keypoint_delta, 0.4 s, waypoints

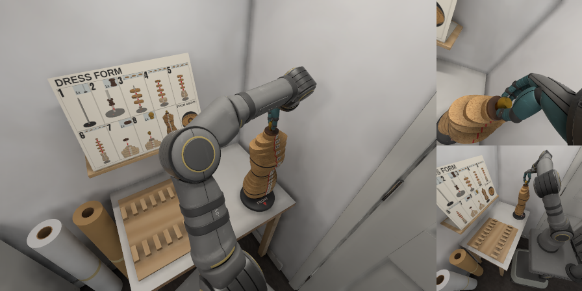R 181 407 561, -1 100 0, 8 1 100, 21, tips 12 18 104, 20 51 106, 4 52 106. Base. Camera 830, 0 67 74, 100 0 0

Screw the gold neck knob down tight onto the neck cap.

R500500499485500527521500474t502518496i498491497m500491497 B500500500
